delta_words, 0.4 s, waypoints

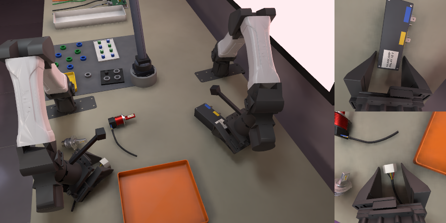R -175 685 495, 42 81 41, 70 -1 -71, 54. L 179 679 637, -21 93 31, 82 -1 58, 68. Camera 699, 0 69 72, 100 -1 0

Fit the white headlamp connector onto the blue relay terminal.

R left 1 tipaway 0 L left 2 down 6 away 2
